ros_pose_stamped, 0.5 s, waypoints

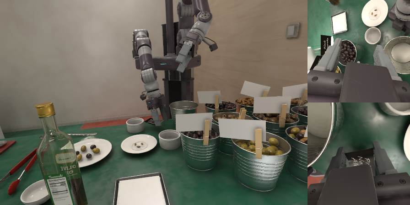R 444 245 53, -1 25 -97, 100 5 0, 55. L 440 353 318, 65 -17 -74, -74 -38 -56, 67. Camera 1052 690 376, -75 -60 -29, -61 79 -7
right_pose: {position: {x: 0.4439, y: 0.2453, z: 0.0527}, orientation: {x: -0.683, y: -0.719, z: -0.086, w: 0.092}}
right_gripper: {position: 0.0554}
left_pose: {position: {x: 0.4398, y: 0.3532, z: 0.3183}, orientation: {x: -0.762, y: 0.540, z: -0.334, w: 0.128}}
left_gripper: {position: 0.0674}

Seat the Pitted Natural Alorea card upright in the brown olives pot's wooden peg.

right_pose: {position: {x: 0.4540, y: 0.2359, z: 0.0999}, orientation: {x: -0.734, y: -0.663, z: -0.089, w: 0.116}}
right_gripper: {position: 0.0530}
left_pose: {position: {x: 0.4395, y: 0.3532, z: 0.3184}, orientation: {x: -0.762, y: 0.540, z: -0.334, w: 0.128}}
